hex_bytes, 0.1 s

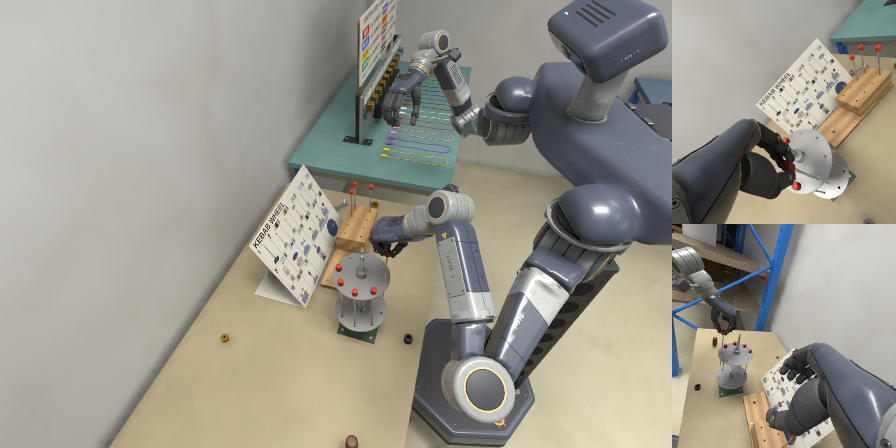R 177 520 931, -3 91 -42, -82 -26 -51, 50, tips 15 14 124, 21 80 125, 4 79 126, -12 80 122, -28 82 109. L 103 660 566, -3 100 1, 83 3 -55, 7, tips 15 -35 124, 24 -57 125, 6 -58 125, -10 -43 56, -22 -42 51. Base. Camera 1753, -3 71 71, 100 4 0

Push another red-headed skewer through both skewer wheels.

8008008008008008007B180080080080080080080080080080080080080080080080580B8B4800800800FFF800800800800800800800800800800800800800800800800800800
